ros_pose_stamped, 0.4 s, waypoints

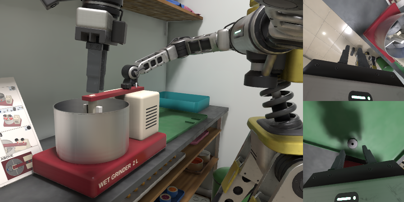R 483 -238 61, 0 0 -100, -99 -13 0, 53. L 421 330 291, 10 1 -100, 10 -100 0, 25. Base. Camera 269 735 348, 12 -97 -20, -99 -13 3
right_pose: {position: {x: 0.4826, y: -0.2378, z: 0.0605}, orientation: {x: 0.751, y: -0.661, z: 0.003, w: 0.000}}
right_gripper: {position: 0.0528}
left_pose: {position: {x: 0.4215, y: 0.3301, z: 0.2906}, orientation: {x: -0.998, y: -0.050, z: -0.048, w: 0.002}}
left_gripper: {position: 0.0248}
base: {forward: 0.0000, left: 0.0000, turn_left: 0.000}

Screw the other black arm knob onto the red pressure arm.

right_pose: {position: {x: 0.4847, y: -0.2485, z: 0.0206}, orientation: {x: 0.750, y: -0.661, z: 0.003, w: 0.000}}
